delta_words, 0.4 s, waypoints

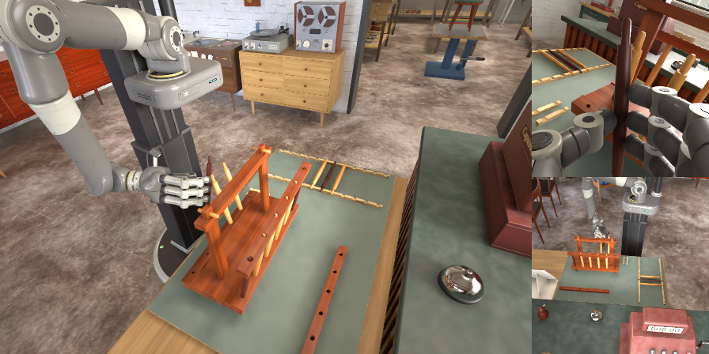R -207 523 601, 98 18 2, 8 -29 -95, 8, tips 0 -16 175, 30 15 177, 0 15 177, -30 15 177. Base. Camera 1500, -3 64 77, 100 5 0

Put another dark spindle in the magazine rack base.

R left 38 up 21 near 139 tipaway 8 cw 18 tipright 17 close 8t500525488i500486494m500485494r500486495 B500500500
